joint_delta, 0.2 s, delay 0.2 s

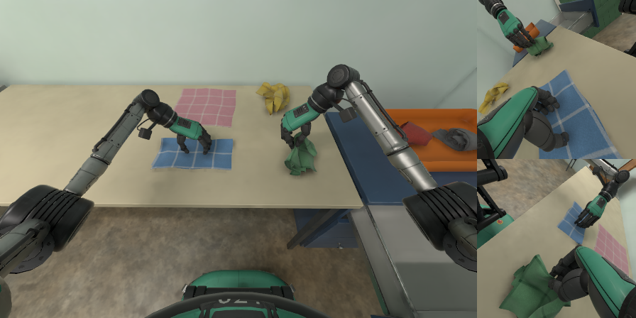R joints 51 31 -32 84 71 -97 -60, 521 -178 861, -1 -17 -98, -1 98 -17, 0, tips 16 36 123, 21 51 126, 3 48 126, -12 47 122, -28 49 109. L joints 48 26 -31 69 74 -86 -73, 548 156 795, 0 0 -100, 0 100 0, 50, tips 15 -14 124, 21 -79 125, 4 -79 125, -13 -80 122, -27 -82 109. Torso joints 240. Base. Head 0 45. Camera 134 0 1284, 61 0 -79, 0 -100 0

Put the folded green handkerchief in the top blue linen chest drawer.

R525460446471438509523500t505541477i497475487m502486492r500501500l500501500 L500497495491494502497502t500499500i500497500m500498501r500500500l500500500 B500500500
